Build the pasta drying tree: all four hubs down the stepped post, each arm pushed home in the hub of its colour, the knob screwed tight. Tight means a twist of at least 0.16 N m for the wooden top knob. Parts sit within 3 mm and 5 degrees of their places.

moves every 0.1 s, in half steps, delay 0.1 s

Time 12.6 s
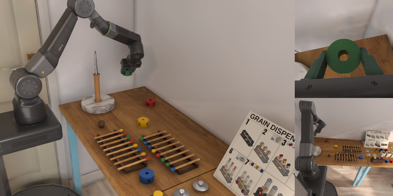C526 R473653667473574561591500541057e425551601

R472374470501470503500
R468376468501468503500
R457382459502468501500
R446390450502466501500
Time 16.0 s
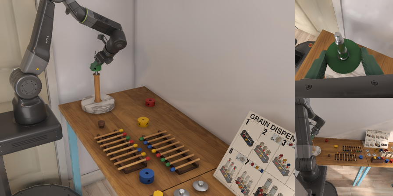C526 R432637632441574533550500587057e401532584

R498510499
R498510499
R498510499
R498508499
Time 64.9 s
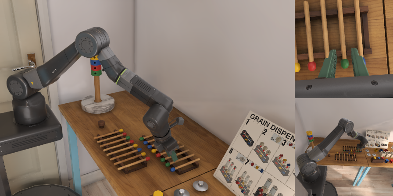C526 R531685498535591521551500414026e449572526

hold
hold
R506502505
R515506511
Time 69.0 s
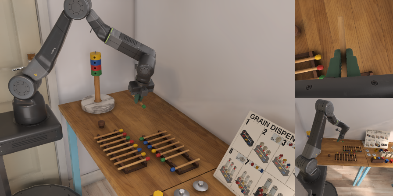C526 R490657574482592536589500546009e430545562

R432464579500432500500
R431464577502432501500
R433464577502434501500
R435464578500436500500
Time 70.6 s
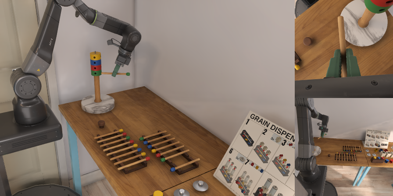C526 R459641612459591501502500600009e409536586

R497510542
R496514559
R497518566
R496518564501500498500
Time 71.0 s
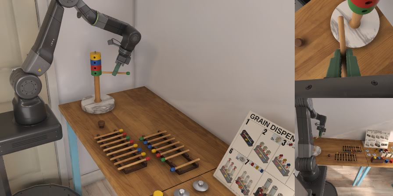C526 R459643622459591501502500600009e411538590

R494512548
R494506528
R495502511
R492500503
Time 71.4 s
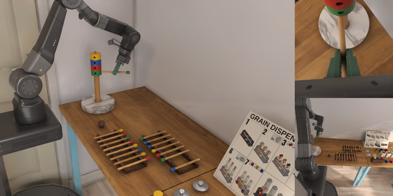C526 R458646631460591501502500600009e412541596

R487498499
R487498499
R487498499
R487500499
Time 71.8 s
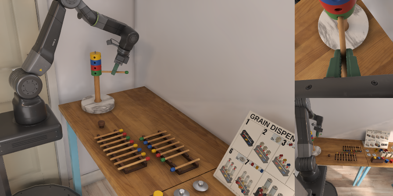C526 R456646631460591501502500600009e411540596

hold
hold
R499498497
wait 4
R499500497
hold
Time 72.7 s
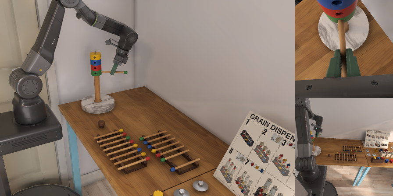C526 R455646631460591501502500600009e410540596

hold
R499498497
hold
R496498498
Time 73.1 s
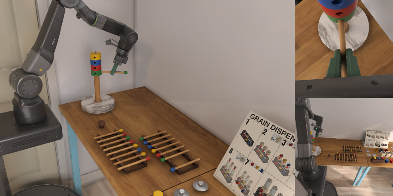C526 R455646631459591501502500600009e410540596

R492500499
R487500499
R487498499
R489498500
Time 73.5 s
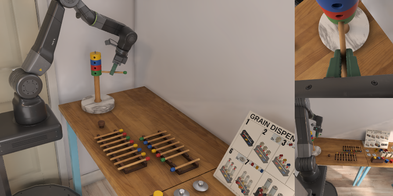C526 R454646631459591501502500600009e409539595

R489498500
R492500499
hold
hold
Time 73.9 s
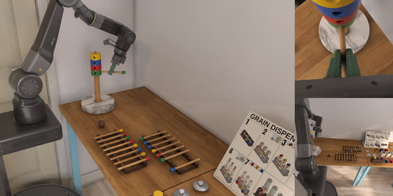C526 R452646631460591501502500600009e408539595

R496500498498500499517
hold
hold
hold
hold
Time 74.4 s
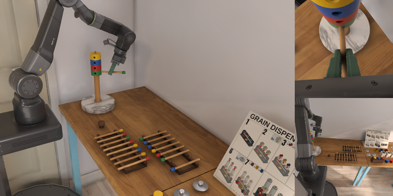C526 R452646631460592500502500600009e408539595

hold
R498498499
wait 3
R505488498
R512476497
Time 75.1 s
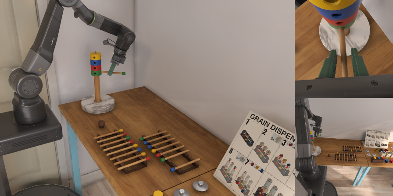C526 R452646631460592500502501600026e408539595

R523464484500506500500
R532458468500516500500
R543460443500530500500
R553470421501542498500
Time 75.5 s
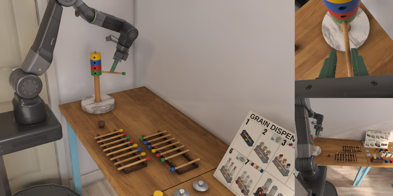C526 R457639628460592503508501600026e408537592

R559482408501550498500
R558490403500556500500
R558500403500558500500
R558508405500558500500
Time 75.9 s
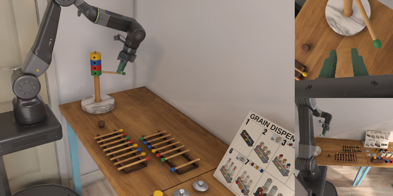C526 R469635609464592517543500590026e411536580

R557516407498560499500
R558524410498562499500
R555532411500562500500
R552540412500560500500
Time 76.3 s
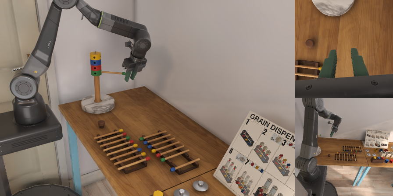C526 R482638589475592531578500562026e417537570

R552546414498560499500
R551552415499562497500
R550556417499560497500
R548560416498560499500
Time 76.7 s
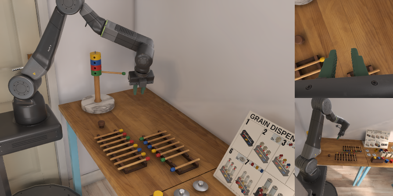C526 R494649570491592539598500521026e424540560

R546562416500558500500
R545562413501558498500
R546562411499556497500
R547560409498554499500
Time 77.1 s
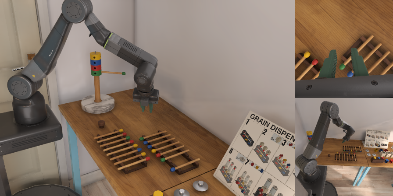C526 R505662551509591539597501477026e433547551

R547556405500554500500
R547552400501554498500
R546546398499552497500
R546542398498548499500
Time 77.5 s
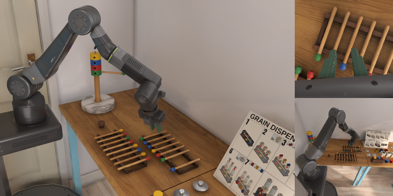C526 R516675530524591533580501440026e441556541

R541534409498542499500
R534526423498534499500
R524514447499524497500
R512508468499514497500
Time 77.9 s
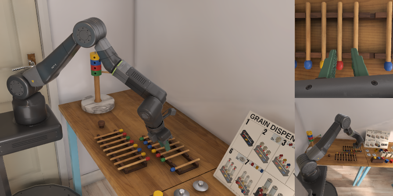C526 R525683510533591523557500418026e447566532

R504502486
hold
R499496502500500500500
R497496501
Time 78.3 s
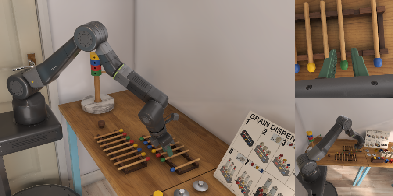C526 R527685506535591521551500414026e448568530

R499498502
R509504509
R523512517
R536528527
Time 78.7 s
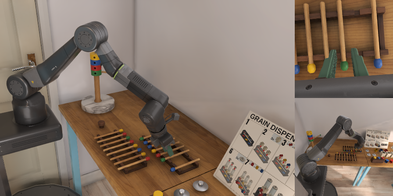C526 R528685507535591521551500414026e448568530

R545542531
R537540525
R520526513
R505510504
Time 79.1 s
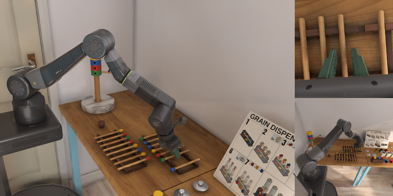C526 R537693512535591521551500414026e455577533

hold
R497498501
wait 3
R497498503
hold
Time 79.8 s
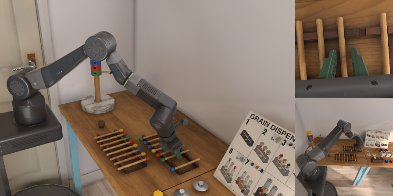C526 R538695513535591521551500414026e456578533

hold
R497496501
hold
hold
R497498501500500500474
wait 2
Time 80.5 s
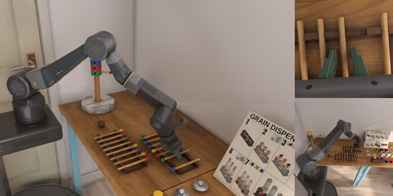C526 R537695513535591521551500414026e456578534

hold
hold
hold
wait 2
R497484501
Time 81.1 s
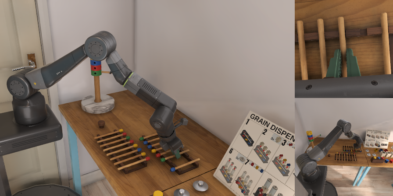C526 R537695513535591521551500414009e456578534

R497470503
R484458517500498500500
R467452536500494500500
R445448559500490500500
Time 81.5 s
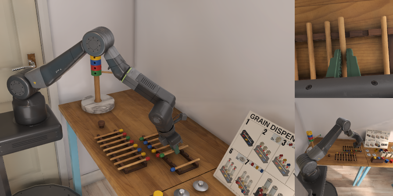C526 R535688516535591522552500415009e453574535

R427450579500486500500
R415450592499482502500
R412450594499480502500
R412450594500478500500
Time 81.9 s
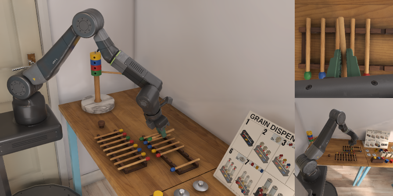C526 R520678533532591525561500421009e443558543

R412452594502478501500
R410452594501476503500
R410452594499474502500
R410452594500472500500
